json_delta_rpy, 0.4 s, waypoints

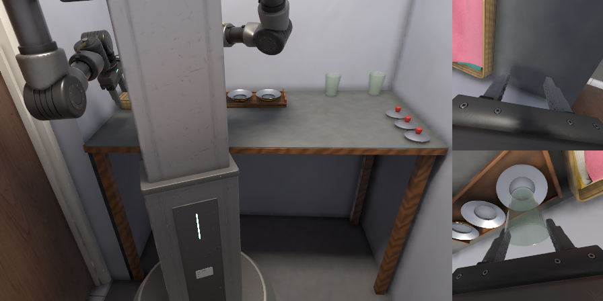R 534 -216 126, 35 -32 -88, 66 75 0, 65. L 397 149 132, 32 -13 -94, -88 34 -34, 61. Base. Camera -698 55 511, 83 -21 -52, -28 -96 -5

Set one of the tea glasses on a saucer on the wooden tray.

{"right": {"position": {"x": 0.2, "y": 1.1, "z": -20.0}, "rotation": {"roll": 0.7, "pitch": 0.2, "yaw": 0.0}, "grip": 0.55}, "left": {"position": {"x": -0.1, "y": 0.1, "z": 0.0}}, "base": {"forward": -0.1, "left": 0.0, "turn_left": 0.0}}
